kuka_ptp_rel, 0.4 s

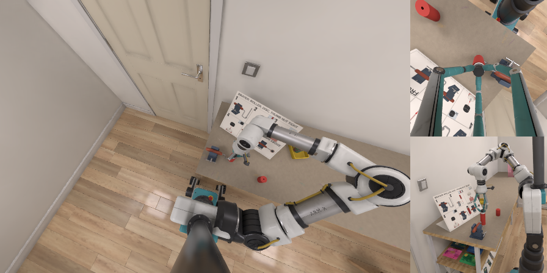R joints 145 41 -127 125 -62 71 163, 378 -108 153, 0 0 -100, 9 100 0, 22, tips 0 -17 198, 15 9 198, -15 8 199. Torso joints 247. Base. Camera 148 8 945, 35 10 -93, 26 -97 0

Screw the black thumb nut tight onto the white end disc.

PTP_REL {A1 -0.04, A2 -0.11, A3 0.04, A4 -0.05, A5 0.04, A6 0.08, A7 0.43}
GRIP(24.4)
SET_thumb({thumb_x 0.0, thumb_y -12.6, thumb_z 3.9})
SET_index({index_x 17.6, index_y 8.5, index_z 6.1})
SET_middle({middle_x -16.2, middle_y 11.7, middle_z 6.9})
